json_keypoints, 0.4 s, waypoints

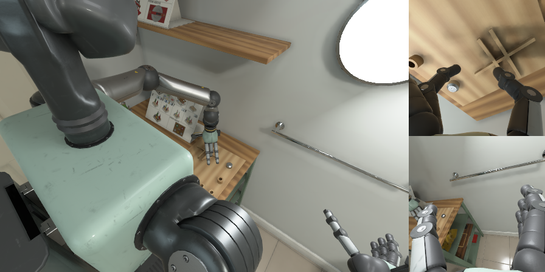R 409 -464 353, 91 35 -21, 30 -92 -25, 126, tips 0 -75 145, 23 74 147, 0 74 147, -23 74 147. L 565 140 93, -2 -2 -100, 63 78 -3, 51, tips 0 35 145, 23 -103 129, 0 -34 146, -23 -101 130. Base. Camera -4 -272 851, 58 45 -68, 64 -76 4
{"right": {"points": [299.1, -505.5, 377.7, 387.1, -396.2, 371.0, 430.3, -530.8, 334.1], "thumb": [0.0, -75.3, 145.1], "index": [23.0, 73.7, 146.7], "middle": [0.0, 73.7, 146.7], "ring": [-23.0, 73.7, 146.7]}, "left": {"points": [567.9, 143.0, 213.1, 587.8, 168.0, 92.1, 543.1, 112.5, 94.3], "thumb": [0.0, 35.5, 144.8], "index": [23.0, -102.6, 128.9], "middle": [0.0, -33.5, 146.5], "ring": [-23.0, -101.4, 130.3]}, "base": [0.0, 0.0, 0.000]}

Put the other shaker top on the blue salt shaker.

{"right": {"points": [299.0, -506.1, 376.9, 386.9, -396.7, 370.3, 430.2, -531.3, 333.4], "index": [23.0, 73.6, 146.8], "middle": [0.0, 73.6, 146.8], "ring": [-23.0, 73.6, 146.8]}, "left": {"points": [601.6, 44.0, 195.7, 623.5, 67.4, 74.5, 575.3, 13.7, 76.9], "thumb": [0.0, 35.4, 144.8], "index": [23.0, -102.9, 128.5], "middle": [0.0, -33.8, 146.5], "ring": [-23.0, -102.8, 129.4]}}
